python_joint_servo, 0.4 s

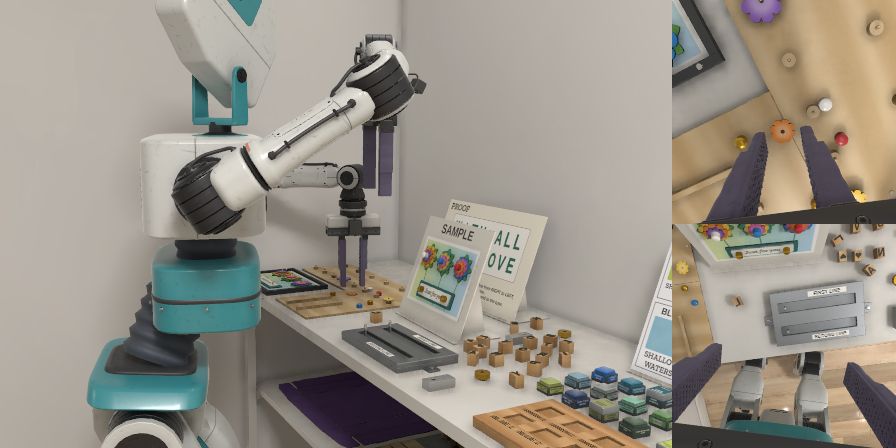R joints 122 6 -84 82 -59 103 -98, 371 31 304, 0 0 -100, 0 -100 0, 128. L joints 65 76 -67 115 84 -91 126, 388 372 34, 0 0 -100, 100 -2 0, 36. Torso joints 300. Base. Camera 59 -1370 448, 16 98 -15, 99 -16 0
right.servo_j([2.134, 0.104, -1.458, 1.431, -1.027, 1.795, -1.719])
right.gripper.move(0.128)
left.servo_j([1.139, 1.329, -1.168, 2.002, 1.470, -1.595, 2.200])
left.gripper.move(0.036)
torso.move(0.300)
base.move(0.000, 0.000, 0.000)

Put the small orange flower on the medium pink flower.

left.servo_j([1.114, 1.335, -1.179, 1.999, 1.453, -1.563, 2.192])
